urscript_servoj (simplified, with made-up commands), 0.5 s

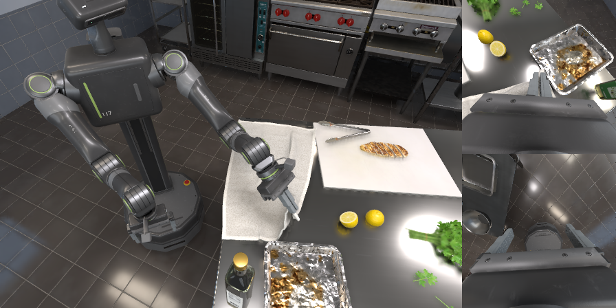R joints 54 -17 65 -6 -116 22, 601 8 25, 0 0 -100, 0 -100 0, 110. L joints 47 29 79 5 -86 28, 737 424 149, 63 34 -69, 48 -88 0, 3. Torso joints 720. Camera 1060 115 834, -64 23 -73, 35 94 -1
right: servoj([0.9351, -0.2949, 1.1316, -0.0981, -2.0243, 0.3892])
right: rq_move(0)
left: servoj([0.8270, 0.5017, 1.3810, 0.0859, -1.5051, 0.4967])
left: rq_move(248)
set_torso([0.720])

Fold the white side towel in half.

right: servoj([0.9359, -0.2949, 1.1290, -0.0979, -2.0227, 0.3897])
left: servoj([0.7489, 0.3737, 1.6992, -0.0611, -1.7964, 0.5539])
left: rq_move(247)
